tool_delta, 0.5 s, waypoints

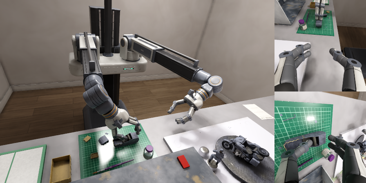R 23 496 449, 54 83 12, 78 -55 30, 41, tips 0 -30 146, 12 29 147, -12 29 147. L 229 457 548, -73 60 -32, -39 1 92, 50, tips 0 34 146, 12 -33 147, -12 -33 147. Camera 545, 5 53 85, 99 -10 0

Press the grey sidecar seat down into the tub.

R500502505500500500501t500500500i500501500m500501500 L499500500500500500501t500500500i500500499m500500499
